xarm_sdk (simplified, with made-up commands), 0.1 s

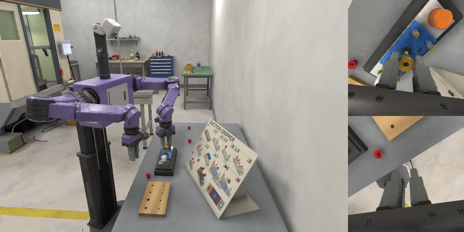R 388 -279 163, 0 0 -100, -10 -99 0, 18. L 444 -41 111, 0 0 -100, 69 72 0, 27. Base. Camera 913 -1056 689, -36 87 -34, 93 37 -2
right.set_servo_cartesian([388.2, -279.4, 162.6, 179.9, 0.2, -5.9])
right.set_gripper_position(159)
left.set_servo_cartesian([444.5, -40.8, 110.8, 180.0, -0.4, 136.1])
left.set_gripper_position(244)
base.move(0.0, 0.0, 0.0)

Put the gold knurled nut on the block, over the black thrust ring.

right.set_servo_cartesian([388.0, -279.3, 162.9, 179.9, 0.2, -5.9])
left.set_servo_cartesian([444.4, -39.9, 109.6, 179.9, -0.2, 136.0])
left.set_gripper_position(133)
base.move(0.2, 0.0, 0.0)
